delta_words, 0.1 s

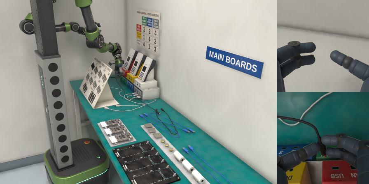R -161 663 1982, 0 100 0, -43 0 90, 5, tips 0 -13 128, 12 7 131, -12 11 130. L -321 293 2166, 81 -19 55, 15 98 10, 23, tips 0 20 130, 12 -20 130, -12 -19 130. Base. Camera 1557, 0 38 93, 100 0 0

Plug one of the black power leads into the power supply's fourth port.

R left 10 down 51 near 15 cw 1 close 5t500502499i500495497m500499500 L right 0 close 1t500500499i500500500m500500500 B500500500
